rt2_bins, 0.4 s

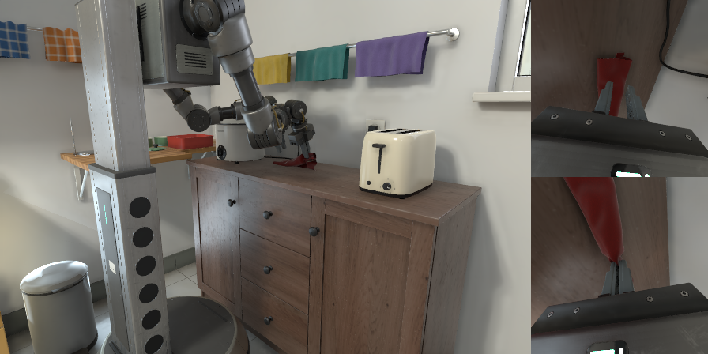R 606 -149 867, 39 -3 -92, 92 -10 39, 3. L 615 6 880, 40 -3 -91, 91 -10 40, 24. Base. Camera -480 -952 1080, 70 68 -23, 70 -72 -1

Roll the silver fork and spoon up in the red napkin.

0 139 127 109 128 143 128 244 127 133 133 128 136 128 190 128 128 128
